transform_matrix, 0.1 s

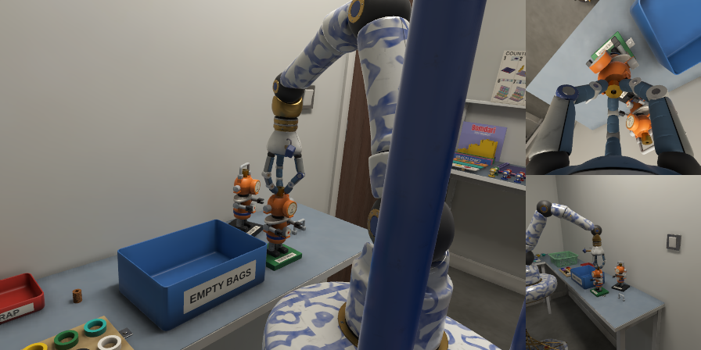R 521 -63 1001, 0 0 -100, 78 63 0, 19, tips 0 -17 146, 16 9 146, -15 8 146. Base. Camera -282 422 1305, 85 -45 -28, -46 -89 6
matrix: -0.626 0.780 -0.001 0.521 0.780 0.626 -0.002 -0.063 -0.001 -0.002 -1.000 1.001; gripper: 0.019; thumb: 0.000 -0.017 0.146; index: 0.016 0.009 0.146; middle: -0.015 0.008 0.146
base: 0.000 0.000 0.000

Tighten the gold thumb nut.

matrix: -0.169 0.986 -0.002 0.521 0.986 0.169 -0.001 -0.063 -0.001 -0.002 -1.000 1.001; gripper: 0.004; thumb: 0.000 -0.007 0.141; index: 0.003 0.002 0.139; middle: 0.000 0.001 0.138
